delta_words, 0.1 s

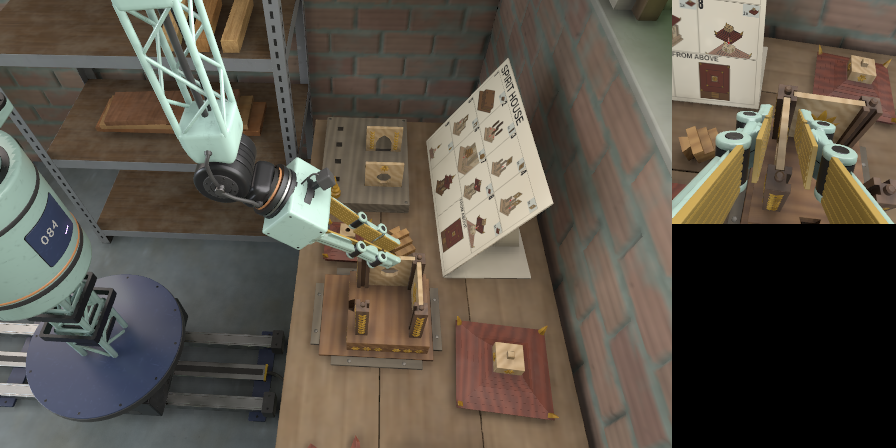R 78 768 498, 76 65 -4, -6 0 -100, 26. Camera 941, -2 81 59, 100 2 0

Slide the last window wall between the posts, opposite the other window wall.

R left 9 up 19 away 28 tipaway 0
